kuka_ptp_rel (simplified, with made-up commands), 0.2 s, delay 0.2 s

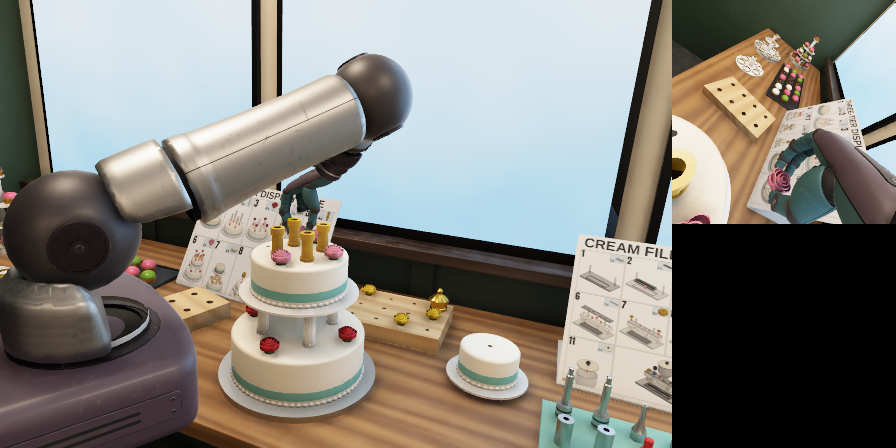R joints 8 68 67 69 -25 61 -71, 534 333 1045, 0 0 -100, -37 93 0, 23, tips 15 28 124, 24 66 125, 6 66 125, -10 41 57, -22 42 51. Torso joints 783. Base. Camera -14 -501 1343, 59 76 -28, 80 -60 4

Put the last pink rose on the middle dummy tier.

PTP_REL {A1 5.16, A2 -3.56, A3 3.45, A4 6.89, A5 1.69, A6 1.08, A7 -1.30}
GRIP(7.2)
SET_index({index_x -0.2, index_y -1.0, index_z -0.5})
SET_middle({middle_x -0.1, middle_y -1.0, middle_z -0.6})
